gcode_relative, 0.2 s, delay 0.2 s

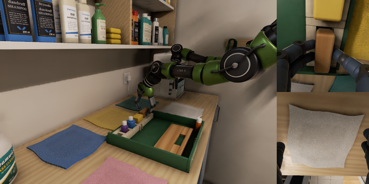R 621 -277 129, 0 0 -100, 9 -100 0, 126, tips 0 -75 146, 12 74 147, -12 74 147. L 695 -34 57, 1 0 -100, 100 -3 1, 21, tips 0 20 145, 12 -18 146, -12 -18 146. Base. Camera 371 696 386, 43 -86 -27, -89 -45 2

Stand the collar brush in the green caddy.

T2 G91 G1 X0.5 Y-0.1 Z-1.6 A0.0 B0.0 C0.0 S6.7
